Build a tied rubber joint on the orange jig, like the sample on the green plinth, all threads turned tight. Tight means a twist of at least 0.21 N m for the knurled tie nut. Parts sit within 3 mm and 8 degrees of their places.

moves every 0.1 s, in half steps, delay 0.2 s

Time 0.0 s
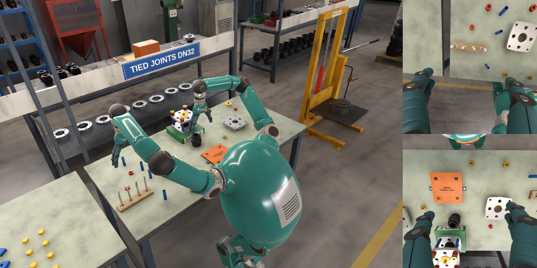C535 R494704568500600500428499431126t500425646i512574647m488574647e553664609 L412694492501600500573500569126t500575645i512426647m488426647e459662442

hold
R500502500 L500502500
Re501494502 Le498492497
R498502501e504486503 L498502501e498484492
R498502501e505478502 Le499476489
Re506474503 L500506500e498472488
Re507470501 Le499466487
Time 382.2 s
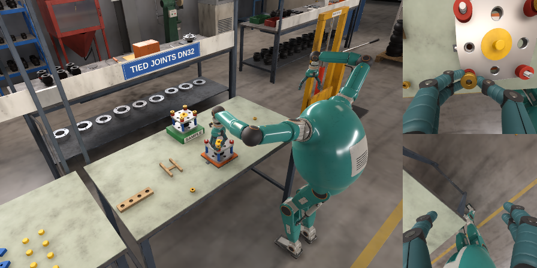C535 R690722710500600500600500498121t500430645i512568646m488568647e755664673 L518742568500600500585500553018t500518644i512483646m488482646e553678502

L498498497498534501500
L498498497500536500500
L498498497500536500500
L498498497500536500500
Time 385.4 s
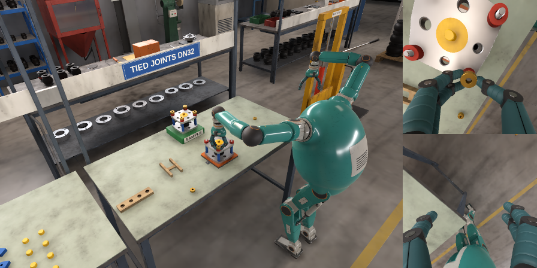C535 R690721710500600500600500498121t500430645i512568646m488568647e754664673 L518742567500600500587500451018t500518644i512481646m488485645e553678502

Lt500476488i500521491m500516493
Lt500492497i500508498m500506498
Lt500501500i500499500m500499500
Lt500502500i500498500m500498500
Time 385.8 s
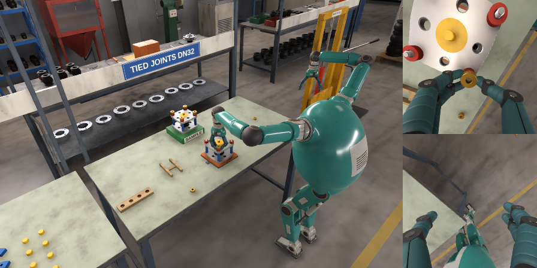C535 R690721710500600500600500498121t500430645i512568646m488568647e754664673 L518742567500600500587500450018t500518644i512481646m488484645e553678502

L500500500t500503500i500497500m500497500
Li500497500m500497500
Lt500502500
Li500498500m500497500
L500500500502492499500t500502501m500496501
L501500502502452499500t500502501
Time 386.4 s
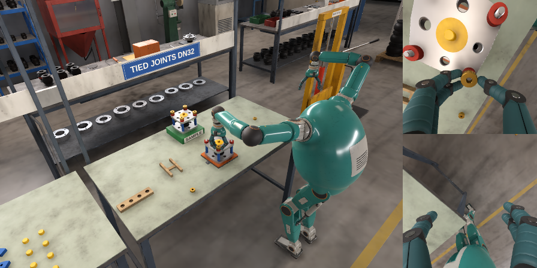C535 R690721710500600500600500498121t500430645i512568646m488568647e754664673 L518742567500600500587500450026t500522644i512477647m488480646e553678502

L500500500500418500500t500498501i500505500m500503501
L500500500500438500500t500496501
L500500500500476500500i500505500m500505500
Lt500499500i500505500m500506500
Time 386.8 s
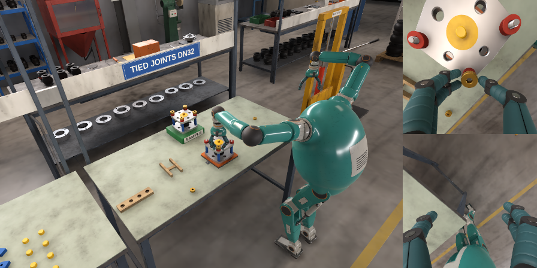C535 R690721710500600500600500498121t500430645i512568646m488568647e754664673 L518742568500600500598500480030t500524645i512477647m488477647e553678502

Lt500498499i500501499m500501499
Lt500485494i500511496m500510496
Lt500472487i500520491m500518491
Lt500465480i500527487m500525488
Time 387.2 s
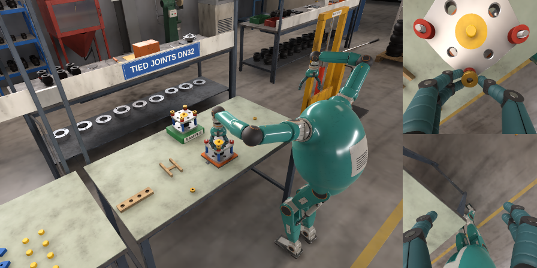C535 R690721710500600500600500498121t500430645i512568646m488568647e754664673 L518742568500600500600500491023t500522646i512480647m488483647e553678502

Lt500471485i500523490m500520491
L498498501t500475488i500521492m500517493
Lt500472486i500523490m500519492
Lt500469483i500526488m500521490
Lt500468482i500527488m500523490
hold
L498498501500508500500
L498498501500516500500
L498498501500518500500
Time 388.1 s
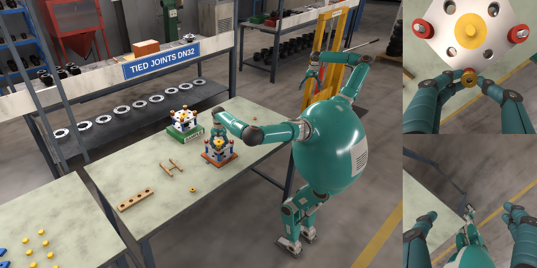C535 R690721710500600500600500498121t500430645i512568646m488568647e754664673 L518743567500600500600500491018t500518645i512482646m488486645e553678502

L498498501500518500500
L498498501500520500500
L499498503500522500500
L499498503500522500500
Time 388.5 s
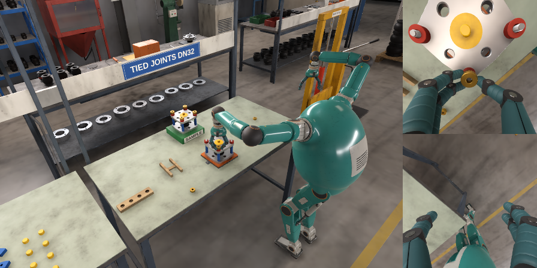C535 R690721710500600500600500498121t500430645i512568646m488568647e754664673 L518743567500600500598500479018t500519645i512481646m488487645e553678502

L500498504500520500500i500528487m500519491
L502498503500520500500
L502498503500520500500
hold
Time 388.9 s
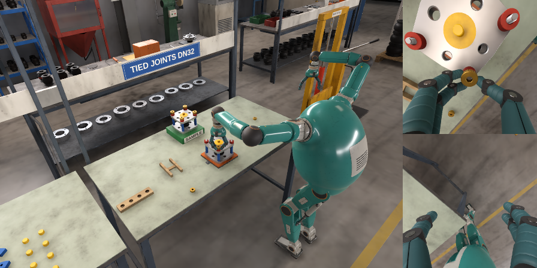C535 R690721710500600500600500498121t500430645i512568646m488568647e754664673 L517743567500600500594500466016t500518644i512481646m488489645e553678502

L501498506502506499500i500530486m500517491
hold
hold
L503498505500510500500
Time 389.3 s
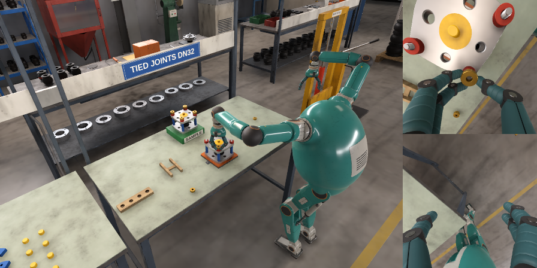C535 R690721710500600500600500498121t500430645i512568646m488568647e754664673 L517743567500600500591500458016t500518644i512480646m488490645e553678502

L503498505500518500500
L503498505500522500500
L503498505500522500500m500515493
L503498510502522499500i500533484m500505498
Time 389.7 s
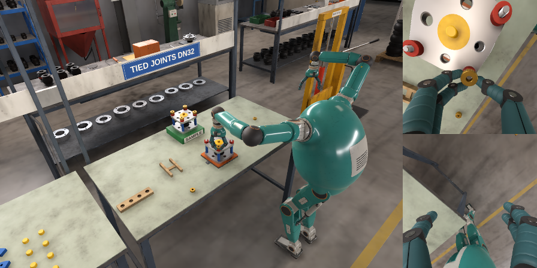C535 R690721710500600500600500498121t500430645i512568646m488568647e754664673 L517743567500600500588500453015t500518644i512480646m488490644e553678502

L503498510502520499500i500534484m500500501
L503498510500520500500
L505498509500520500500i500535483
L506500510502516499500
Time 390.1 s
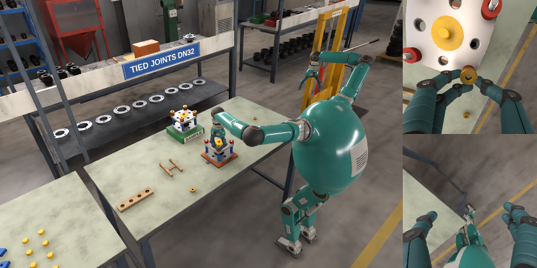C535 R690721710500600500600500498121t500430645i512568646m488568647e754664673 L517743566500600500581500442010t500515643i512478646m488499641e554678501

Lt500473485m500499501
hold
Li500536482m500498501
Lt500479490i500528488
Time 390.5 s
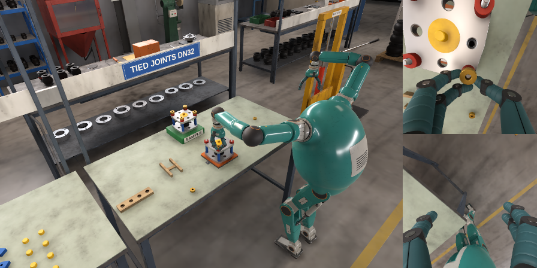C535 R690721710500600500600500498121t500430645i512568646m488568647e754664673 L517743566499600500576501435009t500515643i512478647m488499641e554678501

Lt500493497i500510497m500499500
Lt500501500i500499500
Lt500502500i500498500m500498500
L505500509499502498500t500503500i500497500m500496501
Lt500503500i500497500m500494501
Lt500507501i500496500m500480504
